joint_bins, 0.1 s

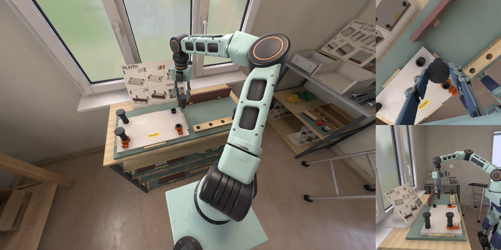R joints 47 56 75 87 -54 79 -117, 570 -36 191, 0 0 -100, -52 -86 0, 50. Torso joints 426. Base. Head -17 52. Camera -8 112 675, 59 -18 -79, -30 -95 0

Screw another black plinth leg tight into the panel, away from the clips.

122 134 131 123 123 131 123 73 129 128 128 128 128 128
